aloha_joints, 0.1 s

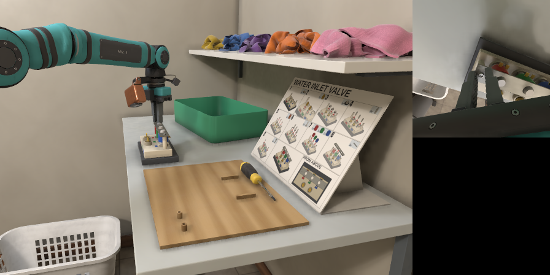R joints -27 26 71 0 83 -169, 823 384 108, 0 0 -100, 27 -96 0, 14. Camera 323 -680 376, 54 80 -28, 83 -56 -1
[-0.466, 0.450, 1.237, 0.003, 1.448, -2.947, 0.12]

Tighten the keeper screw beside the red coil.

[-0.467, 0.451, 1.236, 0.001, 1.449, -2.562, 0.00]
